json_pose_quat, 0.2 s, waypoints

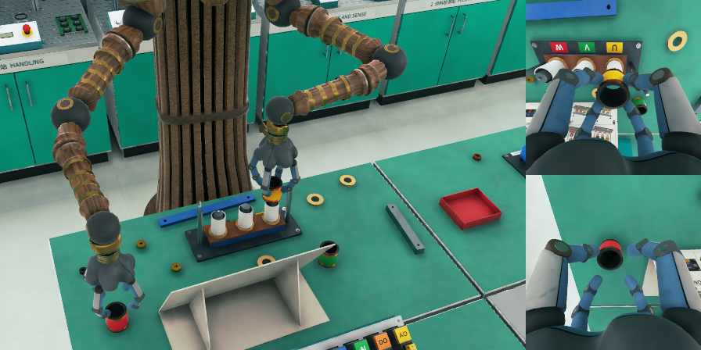R 846 -464 105, -1 1 -100, 64 77 0, 74, tips 0 -47 179, 47 0 179, 0 47 179, -47 0 179. L 600 61 200, 0 0 -100, -77 64 0, 55, tips 0 37 179, 38 0 179, 0 -37 178, -37 0 178. Base. Camera 1941 -466 1478, -71 26 -65, 30 95 6
{"right": {"position": [0.846, -0.464, 0.105], "rotation": [0.008, -0.339, -0.941, -0.004], "gripper": 0.074, "thumb": [0.000, -0.047, 0.179], "index": [0.047, 0.000, 0.179], "middle": [0.000, 0.047, 0.179], "ring": [-0.047, 0.000, 0.179]}, "left": {"position": [0.600, 0.061, 0.200], "rotation": [0.001, -0.427, 0.904, -0.001], "gripper": 0.055, "thumb": [0.000, 0.037, 0.179], "index": [0.038, 0.000, 0.179], "middle": [0.000, -0.037, 0.178], "ring": [-0.037, 0.000, 0.178]}, "base": [0.000, 0.000, 0.000]}

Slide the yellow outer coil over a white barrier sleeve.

{"right": {"position": [0.853, -0.472, 0.098], "rotation": [0.000, -0.340, -0.941, -0.001]}, "left": {"position": [0.600, 0.061, 0.201], "gripper": 0.040, "thumb": [0.000, 0.027, 0.174], "index": [0.024, 0.002, 0.173], "middle": [-0.001, -0.024, 0.173], "ring": [-0.023, 0.000, 0.172]}}
